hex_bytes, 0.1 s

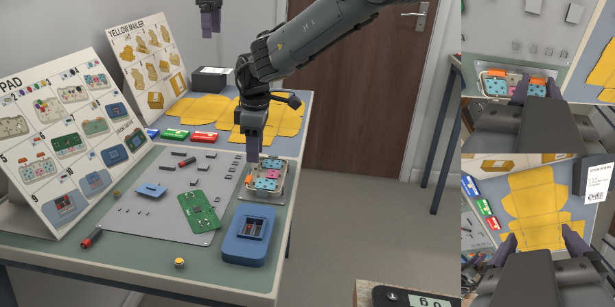R -59 213 1283, 0 100 0, 24 0 97, 94. L 59 421 843, 3 100 9, 24 -10 97, 37. Base. Camera 470, 0 45 89, 100 0 0

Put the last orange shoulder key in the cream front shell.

8008008008008008000007FE800811800800800A98800800800
